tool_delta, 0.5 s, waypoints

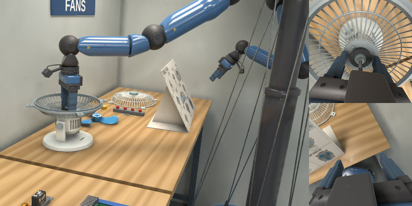R 374 350 1870, -48 83 29, 51 0 86, 94. L -291 379 1214, 0 100 0, 54 0 -84, 66. Base. Camera 1376, 2 27 96, 100 -8 0

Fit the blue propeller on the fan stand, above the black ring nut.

R500500500 L500500478500500500500 B500500500
